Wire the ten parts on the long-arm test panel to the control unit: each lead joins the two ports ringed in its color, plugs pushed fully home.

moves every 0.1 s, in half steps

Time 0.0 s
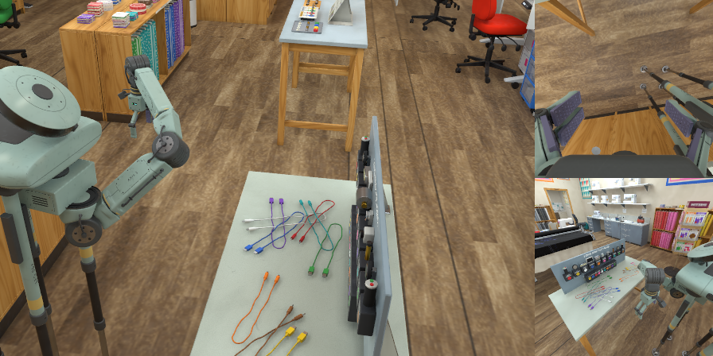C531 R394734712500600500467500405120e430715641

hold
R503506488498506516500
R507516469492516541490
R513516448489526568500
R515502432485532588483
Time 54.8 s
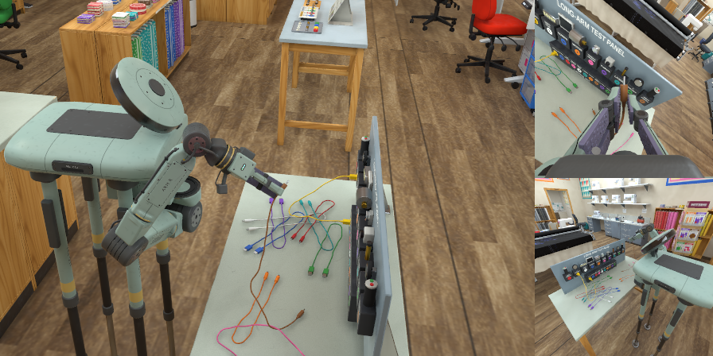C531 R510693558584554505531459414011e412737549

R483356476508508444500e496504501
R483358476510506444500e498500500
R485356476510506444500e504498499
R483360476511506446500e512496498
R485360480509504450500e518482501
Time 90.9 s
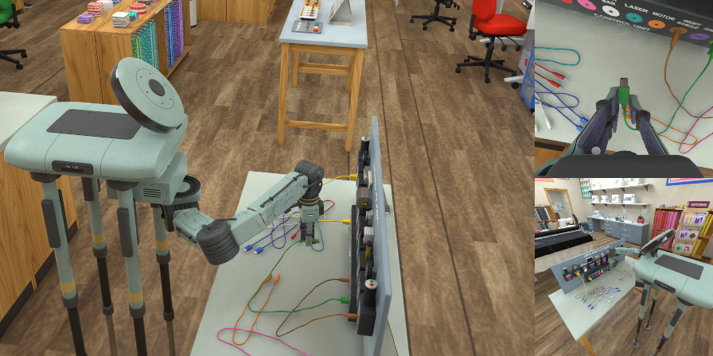C531 R541778614506600501510500400016e472736552

R495430390500510498500e443488482
R493454378500510498500e443500480
R494472370500512500500e445510479
R494482368498512498500e449512483
R496488367498510498500e456510486
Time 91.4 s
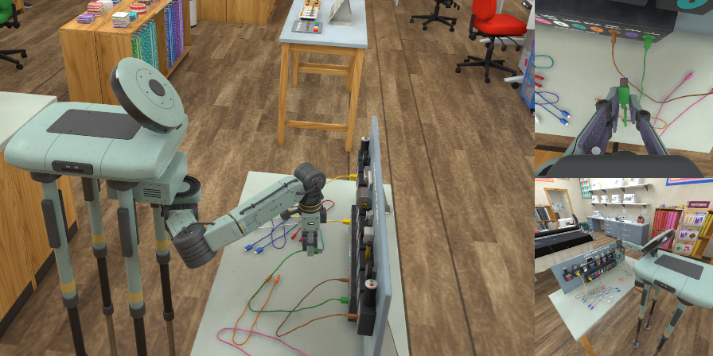C531 R539763579508600501499501400016e457737547

R500490367498510498500e457482498
R514492369498512498500e476478503
R533498376497512496500e509492505
R561510399497510496500e546504508
R581518426498508498500e569508515
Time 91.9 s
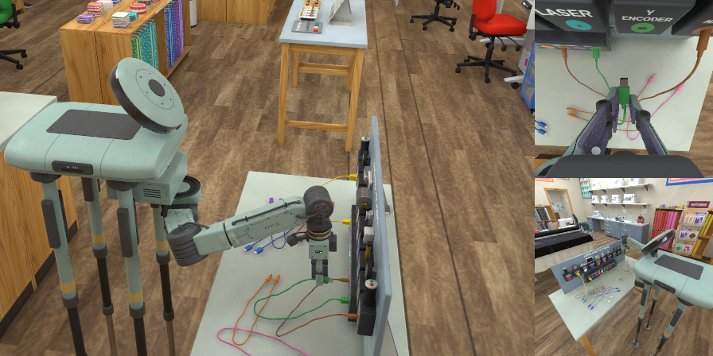C531 R543761549509600500490501401016e456735548

R575518461496506499500e569506517
R560516484e553502517
R534510495e527502508
hold
R502500502
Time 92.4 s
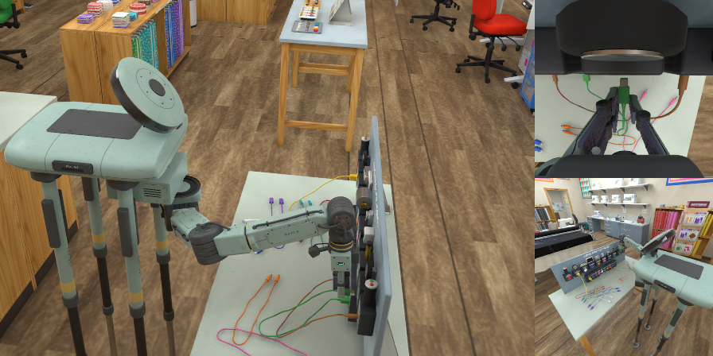C531 R558765541510599498486500401016e467736551

hold
hold
hold
R502500500
R504500499502498500500
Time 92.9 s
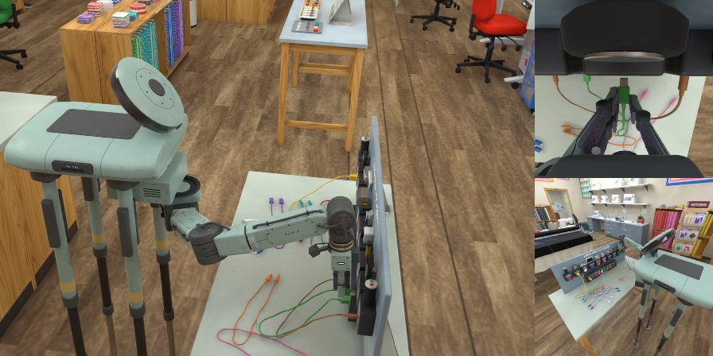C531 R558765541510599498487500401016e467736551

R508502499
R510502499
R512500498
R512500498500500498500
R512500498
